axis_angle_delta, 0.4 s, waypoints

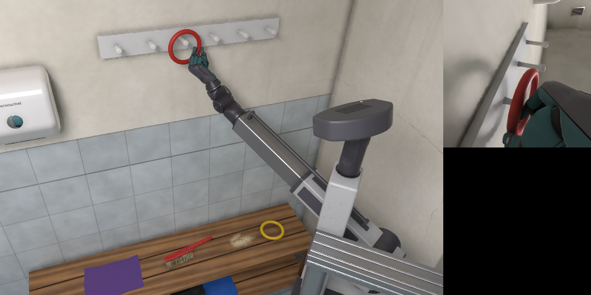R 337 840 1111, 62 28 73, -68 66 32, 0, tips 17 32 123, 16 61 122, 7 32 70, -8 29 64, -17 31 56. Camera -967 182 1750, 73 30 -61, 41 -91 3

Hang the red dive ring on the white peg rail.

position: 0.1 0.1 -0.3; rotation: 0.63 0.77 0.01 0.1; thumb: 0.1 2.4 -1.0; index: 0.3 -1.9 -0.6; middle: 0.0 0.0 0.1; ring: 0.0 0.0 -0.1; little: 0.1 0.0 0.1
